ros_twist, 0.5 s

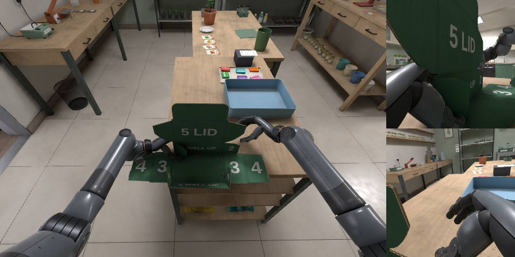R 616 -208 859, 10 72 -69, 98 4 18, 56, tips 17 10 124, 27 82 125, 6 84 125, -16 83 121. L 558 39 810, -14 -81 -57, -66 51 -56, 50, tips 19 -17 121, 27 -83 125, 6 -83 125, -16 -83 121. Base. Head 0 49. Camera 124 -2 1438, 66 0 -75, 0 -100 0

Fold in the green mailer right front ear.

right_twist: {linear: {x: 0.006, y: 0.045, z: -0.018}, angular: {x: 0.07, y: 0.01, z: 0.01}}
right_gripper: {position: 0.056}
right_thumb: {thumb_x: 0.000, thumb_y: 0.000, thumb_z: 0.000}
right_index: {index_x: 0.000, index_y: 0.000, index_z: 0.000}
right_middle: {middle_x: 0.000, middle_y: 0.000, middle_z: 0.000}
right_ring: {ring_x: 0.000, ring_y: 0.000, ring_z: 0.000}
left_twist: {linear: {x: 0.000, y: 0.000, z: 0.000}, angular: {x: 0.00, y: 0.00, z: 0.00}}
left_gripper: {position: 0.066}
left_thumb: {thumb_x: 0.000, thumb_y: 0.000, thumb_z: 0.000}
left_index: {index_x: 0.000, index_y: 0.000, index_z: 0.000}
left_middle: {middle_x: 0.000, middle_y: 0.000, middle_z: 0.000}
left_ring: {ring_x: 0.000, ring_y: 0.000, ring_z: 0.000}
cmd_vel: {linear: {x: 0.000, y: 0.000}, angular: {z: 0.000}}
head: {pan: 0.00, tilt: 0.00}
